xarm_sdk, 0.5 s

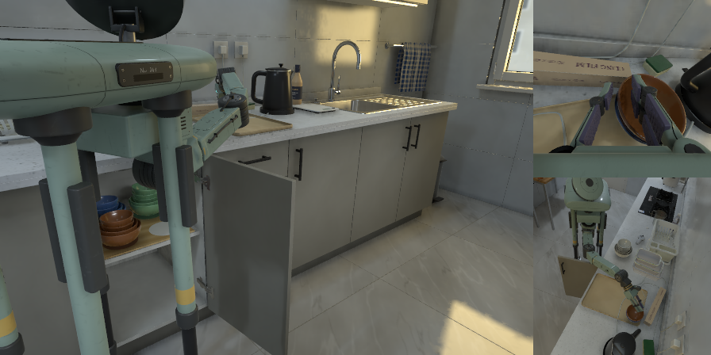R 1045 306 916, 73 49 -48, 66 -70 27, 30. Base. Camera -461 -596 1150, 86 38 -34, 41 -91 2
arm.set_servo_cartesian([1045.1, 305.7, 915.5, 150.3, -56.5, 68.7])
arm.set_gripper_position(210)
base.move(0.0, 0.0, 0.0)

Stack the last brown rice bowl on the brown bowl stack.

arm.set_servo_cartesian([1044.8, 305.4, 915.6, 150.2, -56.4, 68.8])
arm.set_gripper_position(0)
base.move(-0.2, 0.1, 0.0)
